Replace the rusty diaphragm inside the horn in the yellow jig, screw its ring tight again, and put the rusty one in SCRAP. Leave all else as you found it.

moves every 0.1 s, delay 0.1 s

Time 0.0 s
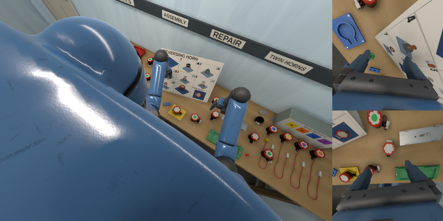C565 R581672327502599511588503453094e558639248 L494678393503599514591492541094e478648311 E549565

hold
E490492
E464474
E433451
E410434
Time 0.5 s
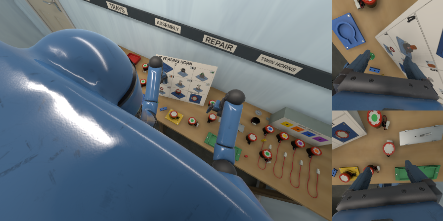C562 R573673332501599511592503460094e557640252 L481679391502599514587492548094e472649308 E544562

E406431
E424444
hold
hold
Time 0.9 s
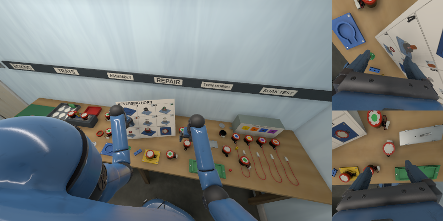C546 R532678349497599510600503496094e546645268 L425684370497599514563492577094e447654290 E522546

hold
hold
hold
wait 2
L497495490
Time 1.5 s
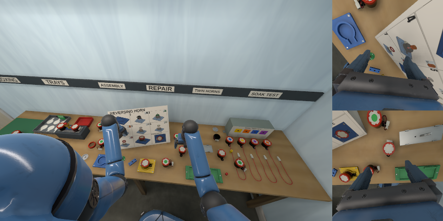C544 R527678349497599510600503500094e545646269 L419684366496599513560492579094e444654287 E520544

L493490481
L492488479
R500499499 L493489480
L496494488
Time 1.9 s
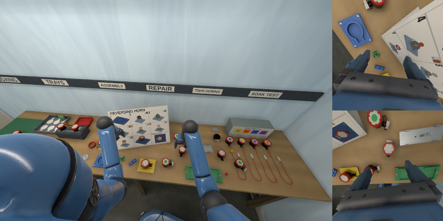C544 R527679349497599510600503500094e545646269 L416680359496599514560491579094e444655283 E520544

hold
L500500500
hold
hold
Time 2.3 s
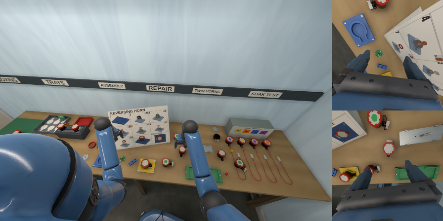C544 R527678349497599510600503500094e545646269 L416679357496599513560492579094e444656282 E520544

B499502500
B498506500
B497510500
B496514500
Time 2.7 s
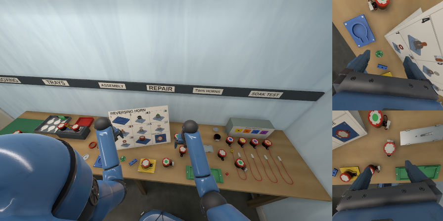C544 R526678350496599510600504500094e544646269 L415679357496599513560492579094e444656282 E520544

B495518500
B494522500
B493526500
B492529500
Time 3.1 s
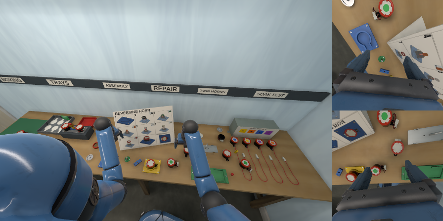C544 R527679349496599510600504500094e546646269 L415679357496599513560492579094e446656282 E520544

B492532500
B491535500
B490538501
B489540501
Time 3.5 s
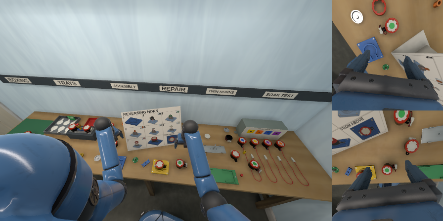C544 R527679349496599510600504500094e547646269 L415679357496599513560492579094e446656282 E520544

B488543500
B487545500
B487546500
B487547500
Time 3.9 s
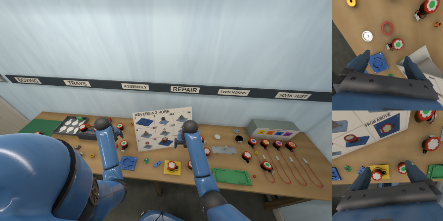C544 R527678349496599510600504500094e547646269 L416679357496599513560492579094e447656282 E520544

B487549500
B487550500
B487550500
B486549501
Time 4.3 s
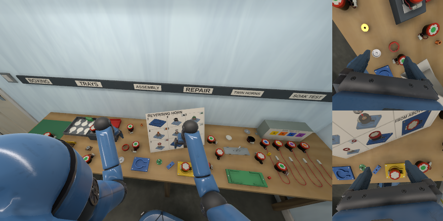C544 R527678349496599510600503500094e548646269 L416679357496599513560492579094e447656281 E520544

B486549501
B487549500
B487548500
B487546500
